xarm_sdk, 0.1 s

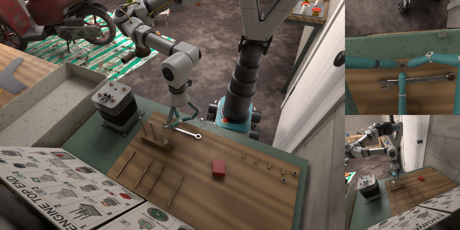R 452 -242 0, 0 1 -100, 70 71 0, 21, tips 0 -17 168, 15 8 167, -15 8 167. Base. Camera 905 -74 662, -57 -25 -78, -32 94 -7
arm.set_servo_cartesian([451.6, -242.3, 0.2, 179.9, -0.3, 135.2])
arm.set_gripper_position(100)
arm.move_thumb(0.0, -16.6, 167.9)
arm.move_index(14.7, 8.2, 167.5)
arm.move_middle(-14.6, 8.3, 167.5)
base.move(0.0, 0.0, 0.0)

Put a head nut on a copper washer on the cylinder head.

arm.set_servo_cartesian([452.0, -241.2, -14.0, 179.7, -0.2, 135.2])
arm.move_thumb(0.0, -16.2, 167.1)
arm.move_index(14.9, 8.2, 167.6)
arm.move_middle(-14.2, 8.8, 167.9)
base.move(0.1, -0.1, 0.0)
